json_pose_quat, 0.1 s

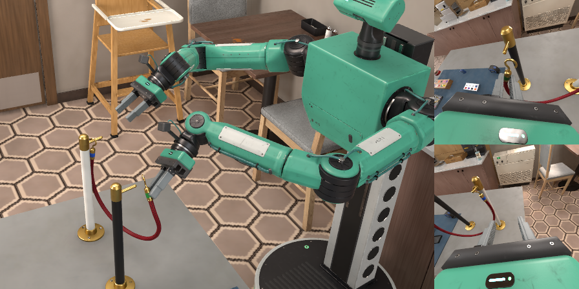R 709 -321 318, 86 5 -51, 4 -100 -2, 51. L 817 23 293, 81 21 -55, -6 -89 -44, 14. Camera 1410 1033 1209, -51 -66 -55, -81 58 6
{"right": {"position": [0.709, -0.321, 0.318], "rotation": [0.019, -0.868, -0.013, -0.496], "gripper": 0.051}, "left": {"position": [0.817, 0.023, 0.293], "rotation": [0.188, -0.869, 0.132, -0.438], "gripper": 0.014}}

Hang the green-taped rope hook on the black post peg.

{"right": {"position": [0.709, -0.321, 0.319], "rotation": [0.018, -0.868, -0.014, -0.496]}, "left": {"position": [0.823, 0.035, 0.313], "rotation": [0.165, -0.868, 0.065, -0.463], "gripper": 0.000}}
